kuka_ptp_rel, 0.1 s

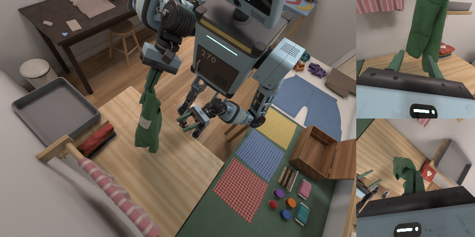R joints 128 13 -82 81 81 -94 13, 558 -30 1285, 53 1 -85, 68 -60 42, 3. L joints 16 21 -34 132 -16 -44 19, 456 86 1013, 93 -36 -13, -38 -90 -22, 57. Torso joints 488. Base. Camera 792 220 1709, -43 -21 -87, -65 75 14

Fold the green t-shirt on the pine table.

R: PTP_REL {A1 -0.02, A2 -0.17, A3 0.03, A4 -0.35, A5 0.02, A6 0.02, A7 -0.01}
R: GRIP(5.0)
L: PTP_REL {A1 -1.11, A2 -2.22, A3 0.33, A4 -0.82, A5 -1.39, A6 2.08, A7 1.53}
